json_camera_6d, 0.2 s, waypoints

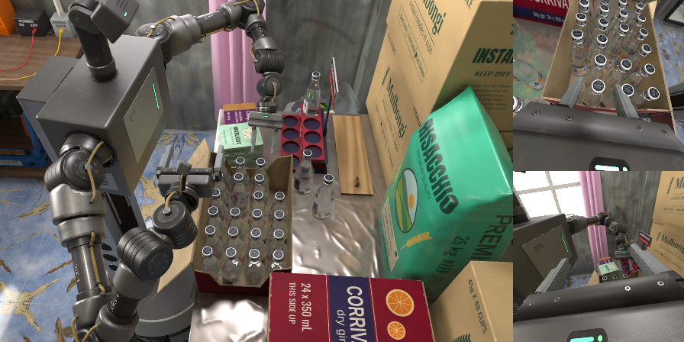R -141 -45 971, 9 -73 68, 99 0 -12, 110. L 21 -70 1389, -11 99 2, -99 -11 7, 54. Base. Camera 1279, 1 -63 -78
{"right": {"position": [-0.141, -0.045, 0.971], "rotation": [-0.087, -0.687, -0.721, 0.992, 0.004, -0.123], "gripper": 0.110}, "left": {"position": [0.021, -0.070, 1.389], "rotation": [-0.071, 0.015, -0.997, -0.991, -0.111, 0.069], "gripper": 0.054}, "base": [0.000, 0.000, 0.000]}

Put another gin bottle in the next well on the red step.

{"right": {"position": [-0.142, -0.046, 0.971], "rotation": [-0.087, -0.687, -0.721, 0.992, 0.004, -0.123], "gripper": 0.110}, "left": {"position": [0.021, -0.067, 1.391], "rotation": [-0.077, 0.014, -0.997, -0.991, -0.112, 0.075], "gripper": 0.054}, "base": [0.000, 0.000, 0.000]}
